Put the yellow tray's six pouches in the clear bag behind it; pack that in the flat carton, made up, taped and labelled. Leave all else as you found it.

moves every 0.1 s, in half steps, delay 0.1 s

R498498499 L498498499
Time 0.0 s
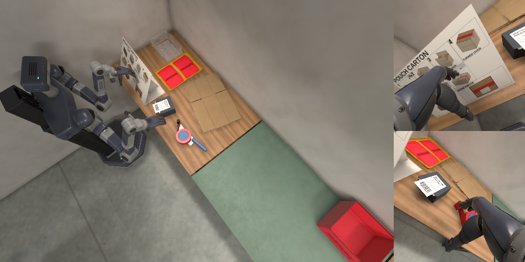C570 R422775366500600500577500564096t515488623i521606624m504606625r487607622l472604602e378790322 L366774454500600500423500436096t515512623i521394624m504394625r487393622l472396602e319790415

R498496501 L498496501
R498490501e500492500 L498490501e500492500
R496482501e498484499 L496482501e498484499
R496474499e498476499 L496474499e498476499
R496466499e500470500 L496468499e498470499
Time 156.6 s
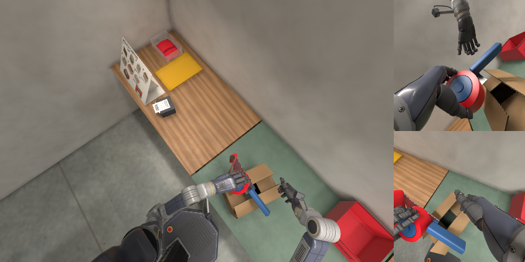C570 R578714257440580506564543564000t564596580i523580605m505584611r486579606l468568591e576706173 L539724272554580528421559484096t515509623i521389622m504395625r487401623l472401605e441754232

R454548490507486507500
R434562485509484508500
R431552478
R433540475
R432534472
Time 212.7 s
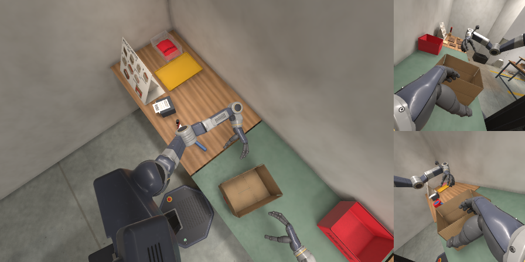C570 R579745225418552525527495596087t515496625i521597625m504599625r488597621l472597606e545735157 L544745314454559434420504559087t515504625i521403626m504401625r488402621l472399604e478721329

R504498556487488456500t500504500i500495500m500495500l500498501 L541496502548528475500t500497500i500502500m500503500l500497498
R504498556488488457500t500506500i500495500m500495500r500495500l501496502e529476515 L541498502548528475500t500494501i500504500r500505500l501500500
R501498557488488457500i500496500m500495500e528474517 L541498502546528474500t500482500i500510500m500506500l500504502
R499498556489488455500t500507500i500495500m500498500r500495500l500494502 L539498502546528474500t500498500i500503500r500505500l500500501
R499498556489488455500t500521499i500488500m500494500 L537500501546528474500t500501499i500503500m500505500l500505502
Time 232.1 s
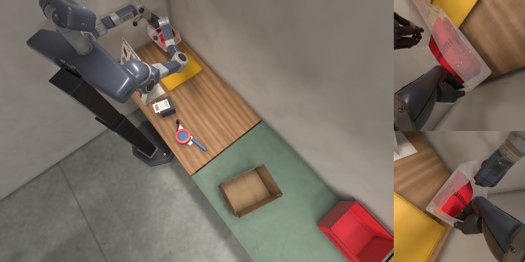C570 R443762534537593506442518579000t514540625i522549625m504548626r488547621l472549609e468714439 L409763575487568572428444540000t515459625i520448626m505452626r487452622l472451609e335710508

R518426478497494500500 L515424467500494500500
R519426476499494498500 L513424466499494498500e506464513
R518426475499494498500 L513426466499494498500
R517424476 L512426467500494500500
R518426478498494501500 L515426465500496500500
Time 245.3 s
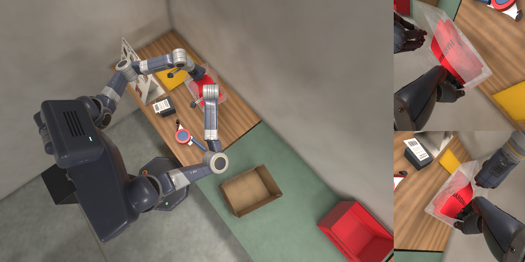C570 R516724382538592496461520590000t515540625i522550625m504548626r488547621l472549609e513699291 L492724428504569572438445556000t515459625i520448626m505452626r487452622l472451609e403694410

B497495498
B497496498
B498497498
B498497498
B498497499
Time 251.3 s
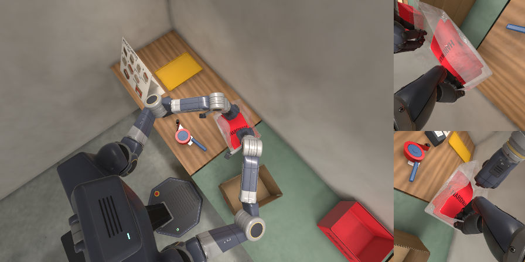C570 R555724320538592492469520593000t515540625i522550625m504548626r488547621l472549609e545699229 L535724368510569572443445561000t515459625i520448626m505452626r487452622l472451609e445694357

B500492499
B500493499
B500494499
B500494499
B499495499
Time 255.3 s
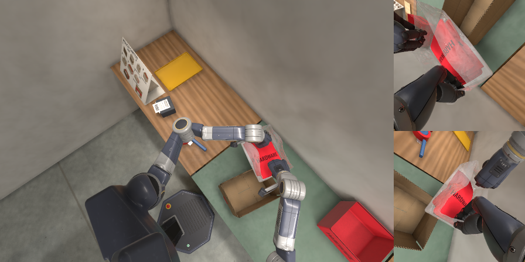C570 R587724283537592491473521594000t515540625i522550625m504548626r488547621l472549609e571699193 L570724331513569571446445564000t515459625i520448626m505452626r487452622l472451609e479694327

R510506487496474500500 L473506467492476508500
R512510483495472502500 L473508458492474508500
R512512483493470501500 L472510453492474508500
R511510485494468499500 L473510451492472508500
R508510486494468499500 L473510451491472507500
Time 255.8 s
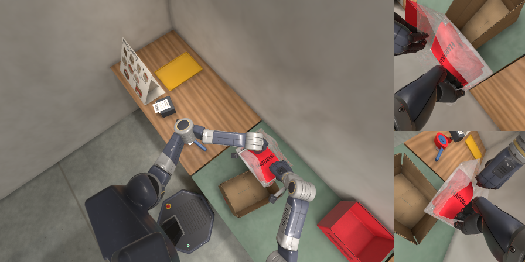C570 R591727280538592495451525584000t514540625i522550625m504548626r488547621l472549609e571699193 L562727322493574567437445555000t515459625i520448626m505452626r487452622l472451609e481695325

R506512487494470499500 L471510450489472506500e515506491
R505512489494468499500 L472512449489470506500e515504491
R504512491494468498500 L475512448489470506500
R504512491493468497500 L477512447488470503500
R502512490493468497500 L480510446488470503500
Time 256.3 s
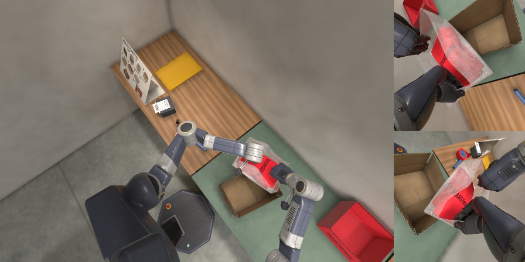C570 R593731278540592502428530563000t514540625i522549625m504548626r488547621l472549609e571698194 L554731308471579554427445541000t515459625i520448626m505452626r487452622l472451609e484697323

R500512491494468498500 L479510447488470503500
R499512493494468498500 L480512446488470502500e508512491
R497512492493468495500 L480512446487470501500e505496498
R494514493493468495500 L482512446487470501500e504492500
R492514492495468496500 L485512445487470499500e502494501
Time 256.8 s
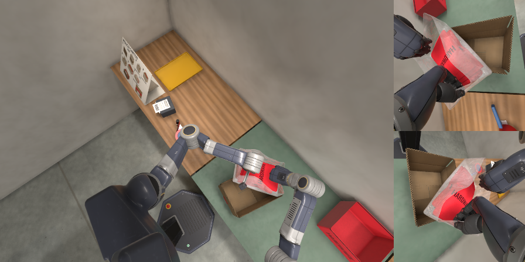C570 R594734276541591509414536536000t514540625i522549625m504548626r488547621l472549609e570697198 L548735293457584534418448525000t515459625i520448626m505452626r487452622l472451609e486700321

R492512494495468496500 L487512444487470499500e503504497
R490512493495468496500 L488512447488470497500e504520491
R488512493495468496500 L489512445486470496500e503526488
R486510492496468494500 L491510446486470496500
R483508493498468495500 L492508448489470495500
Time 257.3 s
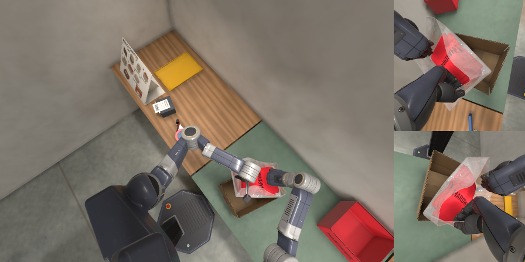C570 R592738275541590517409540506000t514540625i522549625m504549626r488547621l472549609e569696200 L545738277452587510413451506000t515459625i520448626m505452626r487452622l472451609e487703319

R483508493498468495500 L493506451490472493500
R484506491496470494500 L493504451490472493500
R483504493498472495500e503494499 L494504454492474494500
R485502494499478497500 L496502463493480495500
R490498493499486497500 L499500473494486498500
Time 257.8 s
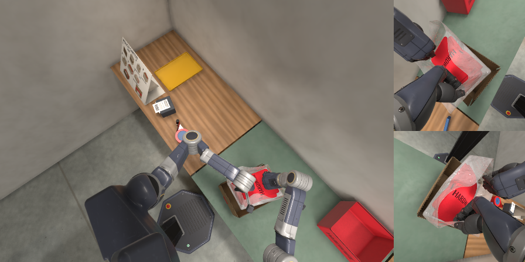C570 R588741274539588527413545478000t513540625i522549625m504549626r488547621l472549609e569697199 L543740263457590489411456487000t516459625i520448626m505452626r487452622l472451609e488710316

R493498495499492497500 L499498487496492498500
hold
hold
hold
hold
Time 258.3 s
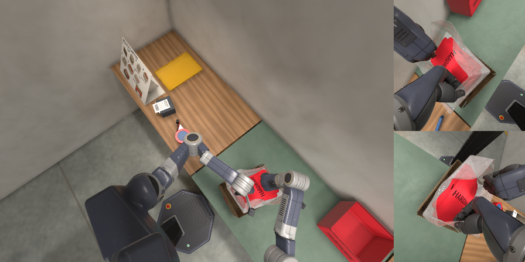C570 R586741274538588529416546471000t513540625i522549625m504549626r488547621l472549609e569697198 L543740260459590483412457482000t516459625i520448626m505452626r487452622l472451609e488711315

hold
hold
hold
R501522498 L499522497
R501544498 L501546498e487516499
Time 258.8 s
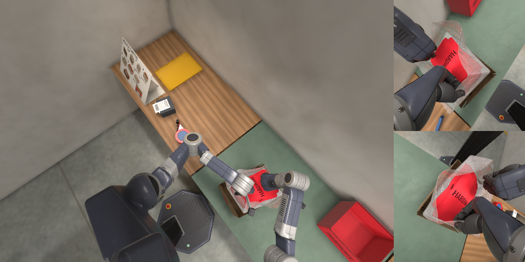C570 R586741274538588529416546472000t513540625i522549625m504549626r488547621l472549609e569697198 L543741260459590483412457482000t516459625i520448626m505452626r487452622l472451609e488711315

R501550498 L501550498
R500544500 L501544498
R498542499 L499542497
R497540497 L496542498
R497540497 L498540499
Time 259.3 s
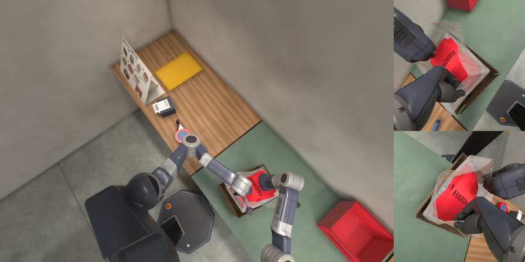C570 R587753274538588529416546472000t513540625i522549625m504549626r488547621l472549609e568703198 L544753259459590483412456482000t516459625i520448626m505452626r487452622l472451609e485717314

R496540498 L498540499
R498540499 L498540499
R499538497 L498538499e492510499
R499522497 L498522499
hold
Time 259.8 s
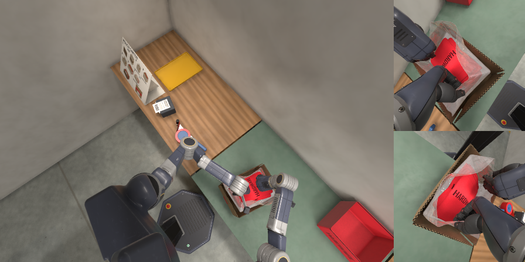C570 R587765274538588529416546472000t513540625i522549625m504549626r488547621l472549609e566708198 L544765259459590483412456482000t516459625i520448626m505452626r487452622l472451609e481722313

L499498497
hold
hold
hold
R498524499 L498522499
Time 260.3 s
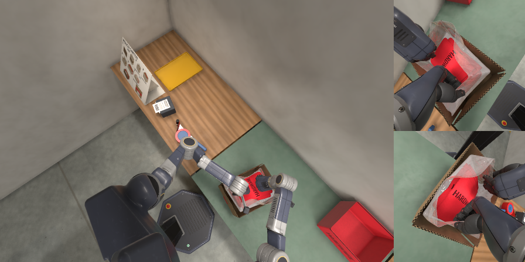C570 R587766274538588529416546472000t513540625i522549625m504549626r488547621l472549609e566708198 L544766259459590483412457482000t516459625i520448626m505452626r487452622l472451609e481722313

R497552497 L497546497
R497562497 L498554495500498500500
R497560497500498500500e487514510 L499554497
R497558497e486512511 L499554497
R497558497e484516513 L497554497
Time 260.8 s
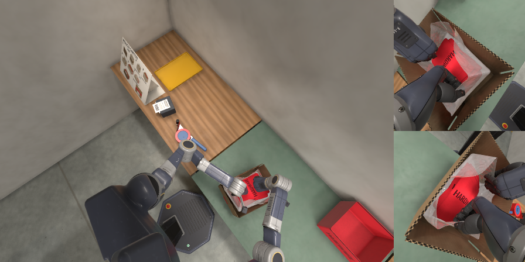C570 R587780274538588529416546471000t513540625i522549625m504549626r488547621l472549609e563712199 L544778259459590483412456481000t516459625i520448626m505452626r487452622l472451609e479727310

R497560497e482518516 L497552497501498498500
R497560497e480516520 L500552496
R497558497e477514523 L500552496
R498556495500498500500e476510525 L499554497
R497534497 L499554497
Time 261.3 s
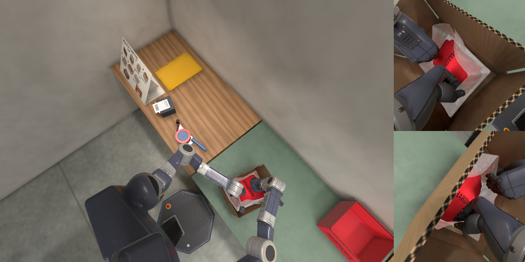C570 R587797273538588529416546471000t513540625i522549625m504549626r488547621l472549609e558717204 L544794258460590483412457481000t516459625i520448626m505452626r487452622l472451609e476731307

L498548495
L497528497
hold
hold
R499498497
hold
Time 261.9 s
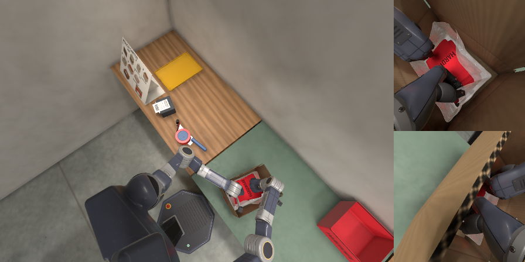C570 R587800273537588529416546470000t513540625i522549625m504549626r488547621l472549609e556718206 L544802258460590483412457481000t516459625i520448626m505452625r487452622l472451609e475735304

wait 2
Rt503515494i499494497m501496497r500502500l500502500 Lt501486494i500508497m500503498r500499500l500498500
Rt502504498i499503500m500504499r499509501l499508501 Lt500497497i501499499m499494499r500492500l499493501
Rt502491499i499514501m500516500r499516501l499519501 Lt499509499i501489500m499487500r500487500l499483501
Rt502487500i500516501m500514500r500519501l501514500 Lt499514500i500485500m500483501r500486500l500482500
Rt502486500i500517499m500513500r501512500l501511499 Lt499515501i500486500m500485501r501492499l501488499
Rt500492500i500509499r501506499l501505499 Lt500508500i500493499m500492500r500492500l501494499
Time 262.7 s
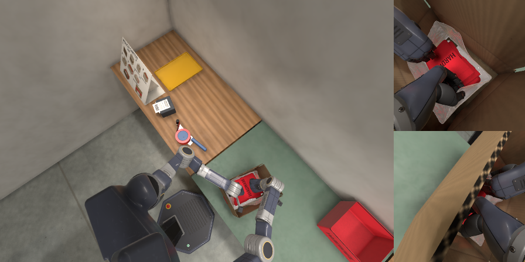C570 R587800273537588530416546470010t515534624i521558626m504561626r487561622l471564610e556718206 L544802258460590483412457481010t515465624i521440626m504441625r487441622l471437610e475735304

Rt500498500i500503499 Li500499500r500495500
Li500501500
Ri500499500
hold
R497486497 L501486498
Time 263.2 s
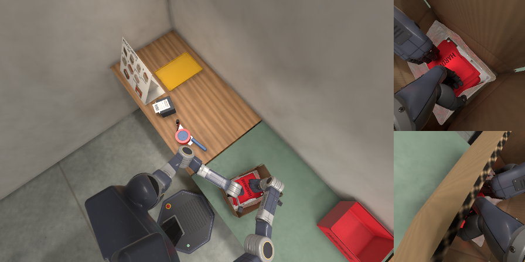C570 R587800273537588530416546470024t515527624i521566625m504567626r488567621l472568609e556718206 L544802258460590483412457481024t515473624i521434626m504433625r487433622l472431609e475735304

R497466497 L501464498e510484511
R499450497 L498446499
R499446497 L496442498
R498448499 L498442499
R496448498 L498442499
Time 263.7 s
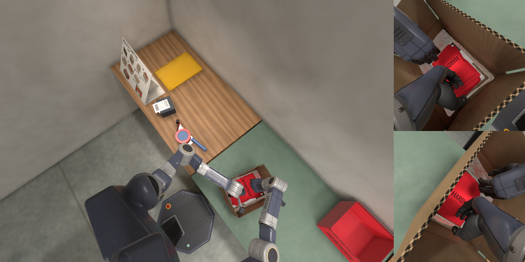C570 R587790273538588530416546470024t515527624i521566625m504567626r488567621l472568609e560716202 L544790258460590483412457480024t515473624i521434626m504433625r487433622l472431609e476732307

R496460498 L498456499
R499480497 L499480497
hold
L498500499
R498500499
R498474499 L498484499e508488506
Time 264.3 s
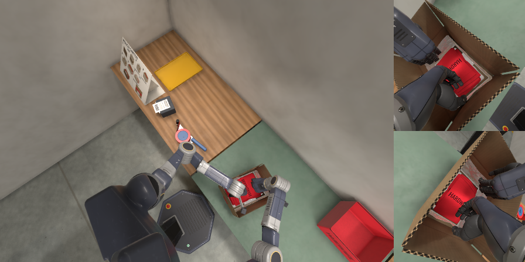C570 R587783273537588530416546470024t515527624i521566625m504567626r488567621l472568609e562714199 L544783258460590483412457481024t515473624i521434626m504433625r487433622l472431609e478729308

R498430499 L498454499e514478513
R499400497 L498434499
R499392497 L497430497
R502410501501510503500t500503500i500499500m500498500r500499500l500499500e515460500 L499432497
R508442506504528506500t500508498i500497499m500497499e509472504 L498432499
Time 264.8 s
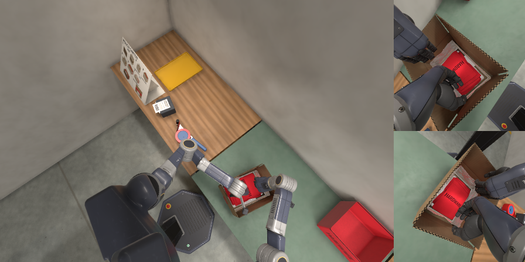C570 R587764273538588530416546470024t515527624i521566625m504567626r488567621l472568609e566708197 L544771258460590483412457480024t515473624i521434626m504433625r487433622l472431609e480725311

R515468506505544509500t500503500i500499500m500499500r500497500l500498500e505486504 L494438498501502498500t500499500i500502499m500501500r500501500l500501500
R515484506504556511500t501508498i500496499m500497499r500498500 L485450494501506494500t500494499i500505499m500502500
R514492508505560513500t500498500i500501500m501500500r500497500l500497500 L477466488499514487500t500500501i500501500m501500500r500503500l500503500
R516496509507560514500t501507498i500497499m500497499 L468480484498524480500t501490498i499505499m500503499
R516494509506562511500t499498501i500500501m500497500r500497500l500497500 L461490483500528476500t500500501i500501501m500503500r500503500l500503500e451512518
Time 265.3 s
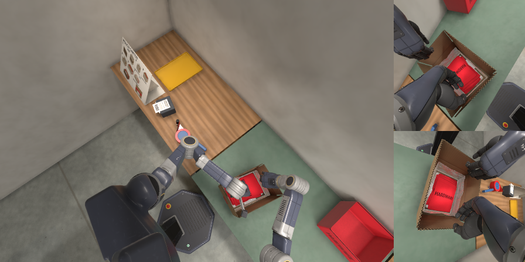C570 R591755275539591516408538510013t516535623i521563624m504564625r488564621l472566609e567705197 L542756257464592485408462485019t515470624i521437625m504434625r487435622l472432609e481720314

R518494508506562511500i500498501 L458494482499530473500t500494498i500503499m500502499r500503500l500503500e443514517
R518496508508560512500t499498502i500498501m500497501r500497500l500497500 L458494482499530473500t501486495i500508498m500504499r500504500l500505500e437518514
R518498508507560514500t500500501i500499500m501500500 L458496482499530473500t499498500i500503500m500504500e432518510
R518496508505562513500t501512497i500494498m500497499r500497500l501497500 L459496480499530473500t499503502i500501501m500503501r500504500l500505500e429514508
R520496509506562511500t500504499i500498500m500499500 L459496480499528473500t499506503i500500501m500503501e424510509
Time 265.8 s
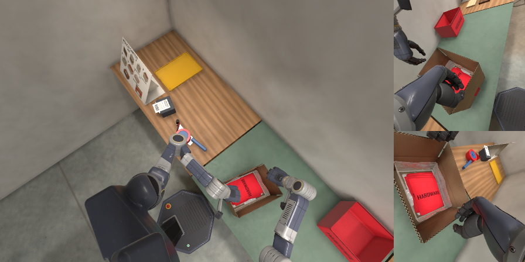C570 R596754277532595500426525563012t515533624i521561625m504560625r488560621l472562609e567707195 L532754252486599492402487513002t516458621i521444624m504439624r487440622l472438609e465725318

R519496506506560511500t501511496i500494498m500496499r500497500l500498500 L461498483499528473500t500501502i500503501m500504501r500505500l501505500
R517496505506560511500t500497502i500500501m500498501 L465498485499530473500t500497500i500504500m500505500r500505500l501505500
R517496507508562512500t500499502i500497501m500496501r500495500l500495500 L467500486500526476500t500496500i500505500m500505500r500505500l500505500
R515498505507562514500m500496500l500494500e501504487 L466506487502520481500t500495500i500505500m500506500r500504500l500504500
R518500504505560513500t500503501i500495500m500495500r500495500l500494500 L469510486499516487500i500504500
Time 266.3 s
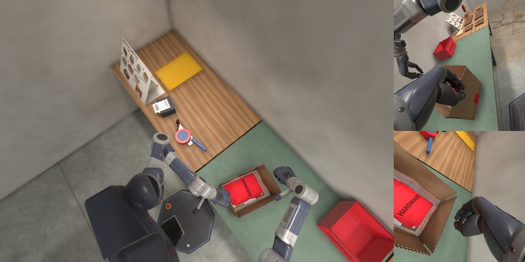C570 R601754279517598490472514595002t515540624i521557625m504557625r488556621l472559609e567710192 L522754248509599491409512539002t515462624i521446625m504445625r487446622l473445609e443725320

R524502506506558511500t500504500i500495500m500497500 L475512487498514488500t500496501
R525506509506556511500t501513495i499493497m500497498 L483510493500510491500t501490497i499507498m500503499
R523512508506556511500t503527487i499485493m500492496r500499500 L493504497500504496500t502479491i499512495m500506497
R514512504503542508500t505538477i498478488m501489494 Lt503478490i499513495
R504504500501520503500t506537477i497477489m501489495 Lt504475487i499516492m501507496
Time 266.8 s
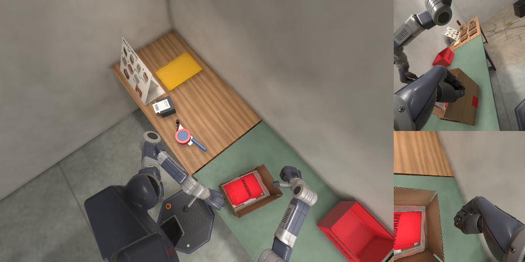C570 R607756281499600491526509596000t515545623i521553625m504551624r488551621l472553609e567711192 L517756246518598490415521549000t515457624i521449626m504450625r487449622l473447609e433722320

Lt504473486i498517492m501507496
Rt506532479 Lt505472485i499519491
Ri496477488 Lt507467480i502524489m501509495
Lt506470483i500522490
Rt506531480 Lt506472484i499521490m501508495
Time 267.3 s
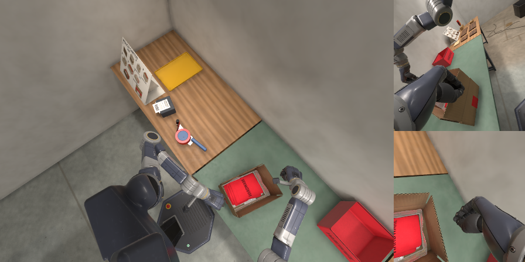C570 R608756281497600492534509593000t514551621i523552625m504549624r488551622l472553609e567711192 L517756246518598490415521549000t514453622i520448626m504451625r487449622l473447609e433722320

L501502498t505474486i498520491
Rt506530480 Lt505477488i498518492m501507496
Rt506529481i497479489
Lt505478488i497517492
Rt506530481i497478489 Lt505475486i498519491
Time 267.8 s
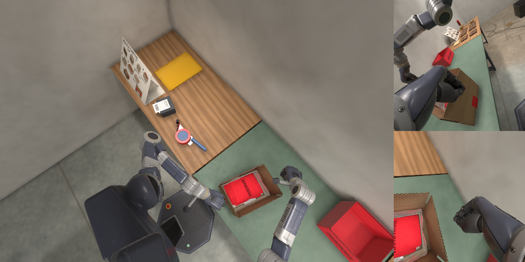C570 R608756281497600492534509594000t514551621i522552625m503549624r488551622l472553609e567711192 L518757246518598490415521549000t514452622i521448626m504451625r487449622l473447609e433722320

Lm500508496
Lt505472483i496519490m500509495
Rt506529482i498478489m501491496 Lt505473484
Rt506528482 Lt505475485i497518491m501508495
Rt506526484i498479490m502492496 Lt506474485i498519491
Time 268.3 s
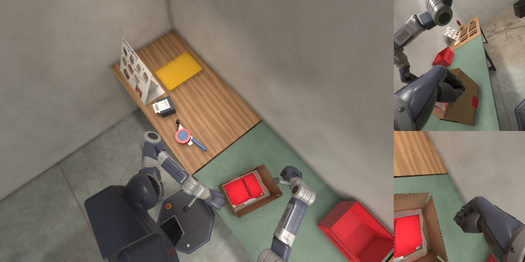C570 R608756281497600492534509594000t513551621i521553626m503549624r488551622l472553609e567711192 L518757246518598490415521549000t513451622i521449625m503451625r487449622l473447609e433722320

Rt506521489i498482492m503494497
Rt506522488m502493497 Lt507473484i498520490
Rt505527484i497479490m501492496 Lt506475486i498519491m502508496
Rt504524486i495482492
Rt504521488i495485493m501493496
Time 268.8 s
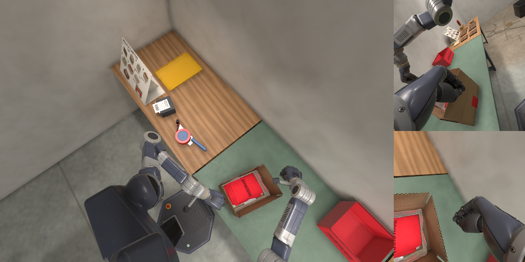C570 R608756281497600492534509594000t515552621i523550625m504549625r488551621l472553609e567711192 L518757246518598490415521549000t513450621i522450625m502451624r487449622l473447609e433722320

Rt504522487i496483492m500492496 Lt506477487
Rt504520489i496485493m500493496 Li497518492
Rt503520488m501492496
Rt505518489i497486493m501493496 Lt505479488i497517492m502507496
Rt507519488i500484492m502491495 Lt505482491i498515493m502506497
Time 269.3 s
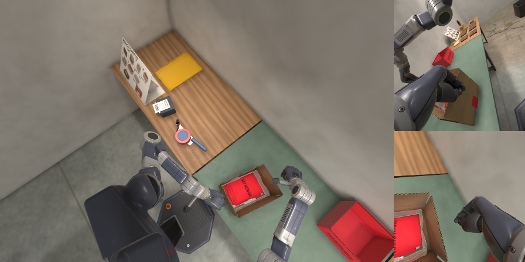C570 R608756281497600492534509594000t512556619i519549625m503551625r488551621l472553609e567711192 L518757246518598490415521549000t513450621i522449626m502451624r487449622l473447609e433722320

Rt507520488i500483492
Rt506521486i498484491m502491495 Lt506478488i498517492m502508496
Rt506523485i497483491 Lt507476487i502520491
Rt506522486 Lt507476486i501521490
Rt507523485m502490495 Lt506475485i498520490m501509495
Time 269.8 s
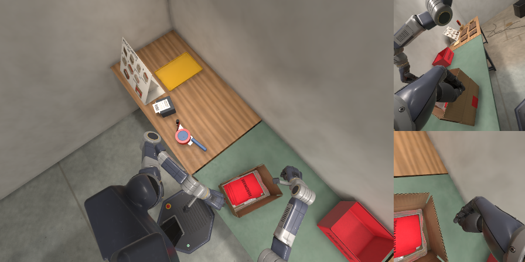C570 R608756281497600492534509594000t513557619i521547624m502549624r488551621l472553609e567711192 L518757246518598490415521549000t513450621i521449625m504449625r487449622l473447609e433722320

Rt506521487i498484492m502491495 Lt507474484i498520490m501510495
Rt506518489i498486493m503492496 Lt507473484i498520490
Rt506516491i498487494m503493497 Lt507475485i498518491
Lt506478487i498517492m502509495
Rt505519488i497485492m501491495 Lt506480489i498515493m502508496
Rt504516491i497487494m501493496
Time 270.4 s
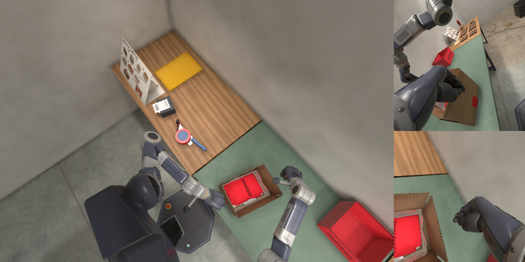C570 R608756281497600492534509594000t515557619i523548624m504549625r488551621l472553609e567711192 L518757246518598490415521549000t512449621i521451625m502450625r487449622l473447609e433722320

Rt504514492m501493496 Lt506481489m503508496
R497506497t505515491 L498506499t507480489
R495528496 L502528501t507478487i500516492m503510495
R493550495t505514491 L506550501t508472483i500519490m502512494
R492560494t505515491i498486493 L507560503t508471482i499520490
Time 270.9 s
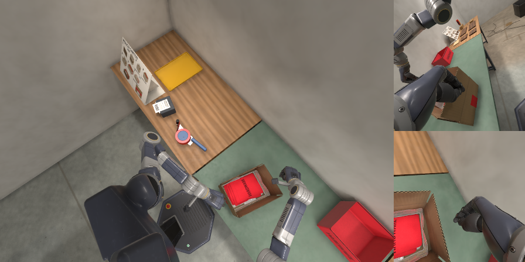C570 R607761281497600492534509593000t514557619i521549625m504549625r488551621l472553609e566712192 L518761246518598490415521549000t513450621i521452625m505448626r487449622l473447609e432722320

R491554492t505516491e492520494 L509556504500502500500t507469480i497520489m500513493
R483532488t505518489i498485492m501492495 L515532506
R475508487t505519488i497485492 L525508509500498500500t506472482i497518490m499512493
R464498482 L536492511502494501500t506473483i497517491m499512494
R456498476t506519487 L551488513503490503500
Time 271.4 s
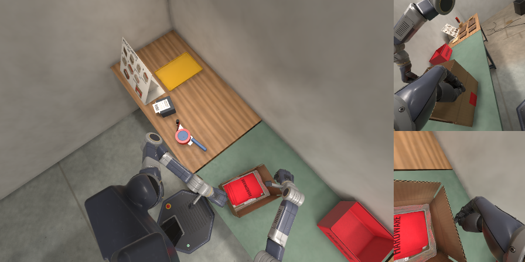C570 R603770279498600492534509594000t513557619i521547624m503549624r488551621l472553609e564718188 L524770249518598490415520548000t513449621i522453624m504449625r487449622l473448609e434724319

R448506473t507524483i497482490m502490494r500496500l500498500 L568496519504482506500t506476486i497515492m502510495
R444516473l500496500 L578510521504478506500t506481490i498513494m502509496
R443530475m502490495 L579528519503476508500t505481489
R447546477t506520487i497484492m502491496e480532472 L572546514505476509500t506478487i498515493m501510495
R457560479t505516490i498487493m502493496e479530478 L556562507505474509500t506484492i500512495m502508496
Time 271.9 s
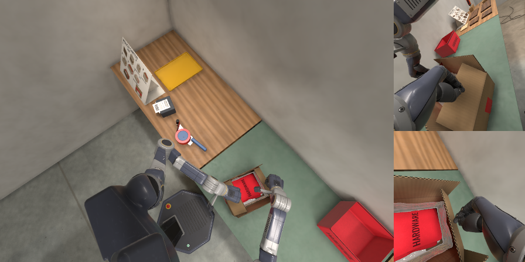C570 R590774273498600492535508593000t514558618i521546623m503549624r488547621l472549610e560727179 L543773254512599495406513532000t511449621i519452624m502449626r488453620l473448609e449732314

R467566486t504512493i498490495m501494496r500504500l501504500e477528488 L539572500502472510500t507482491i501512494
R480556491i498489495 L521564492501476507500
R491544496t505518488i498486493m501492495 L509548489502482505500
R496530498t506519488i499484493m502491496 L502532490500488504500t509476487i502515493m503511495
R497522497t507520487i499483492m502491496 L497520492501492503500t509474485i502516492m503512494
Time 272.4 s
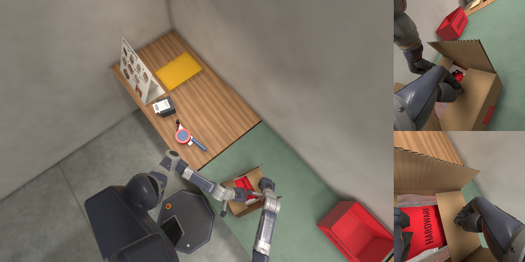C570 R584787270498600492534508594000t513558618i520547624m503549624r488551621l473553609e555733175 L551789253504600499401504511000t510450621i518453624m502448626r487449622l473447609e457742301

Rt506521486i498483491 L495510496
R497500497t505519487i498484491 L495494496t507475485
R497466497 L497450497e514486517
R499430497t506523484i497483491m500490495 L499408497t507475484e527476527
R501414498i497483491 L497392497t507474484e536472527
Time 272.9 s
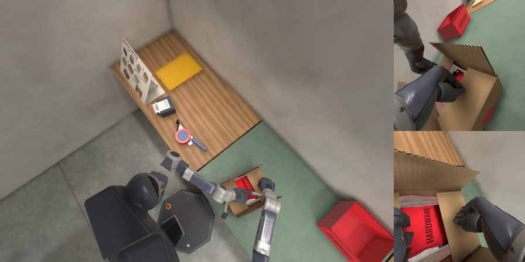C570 R584783270498600492534508594000t514558618i521546623m504549624r488551621l473553609e555733175 L551783253504600500400504509000t512449621i520453624m504448626r487449622l473447609e458743300

R498412499t506522485 L496390498i499516491e541470526
R498412499t505510495i498491496m502496498 L498390499t508473483e548466525
R496418498t505509495 L499396502500502500500t507477486i499514492m501511494e549464523
R490438493502504501500t504501499i499496498m502500499r500502500l499502500 L497414512498506499500t507476485i498515492m501512494e530468526
R485460489502510501500t504489504i501502500m502503499r500504500l500504500 L495438526497512497500t507474484e501474529
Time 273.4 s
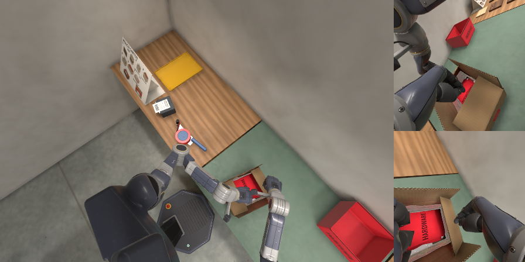C570 R584760270498600492535508593000t512559618i519547624m502549625r488551621l473553609e561726175 L551754253504600500401504510000t513449621i521454624m504448626r487449622l473447609e470734307

R483480488501520498500t503472507i501515502m501512501r500514502l500513500 L495466541496520494500t505484491i499509495m500508495r500498500l500498500
R481492488502526496500t502479507i501510502m501507501r500504500l500504500 L493486551495526491500t503502500i499499499m500501498r500496500l500495500
R480502487503528499500t502471508i501518503m500511501r500509500l500509500 L493498560494530489500t501516504i500488502m500494500r500492500l500493500
R480508485503528499500t502475508i501514504m500509502r500500499l500501500 L494502563492530488500t501515504i499491502m500496500r500496500l500495500
R477510483501528498500t501467508i501521504m499516502r500510500l501508500 L494504563492530488500t502519504i499488502m500493500r500493500l500493500
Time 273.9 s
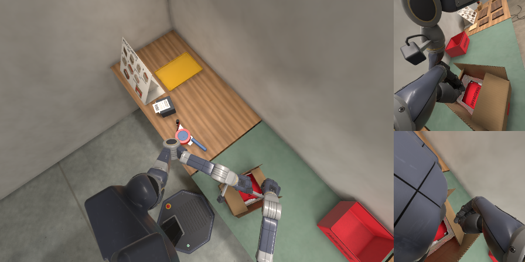C570 R579757266497600495554506584000t514558616i521547621m503552622r488561622l472563610e560728173 L550748266511599493406512532000t513449620i522450623m504445625r487443622l473442609e460731314

R477510483503528497500t501474509i501515505m500510503r500501500l500500499 L494504563494530489500t503516504i500490502m500496500r500497500l500496500
R477510483503528497500t501466510i501520505m500514503r500508500l500508500e483518495 L494502563494530489500t501510501i499492500m500494500r500494500l500494500
R478512482501528498500t502472510i501518506m500508503r500499500l500501500e485516495 L495502561494530489500
R478512482502528496500t502464510i502526506m500516503r500508500l500509500e481518498 L495502561494532489500t500505500i500495500m500495500r500495500l500496500
R478512482503528497500t502472510i500518506m501508503r500498500l500498500 L494502563494532489500t500504500i500496500m500496500r500496500l500497500
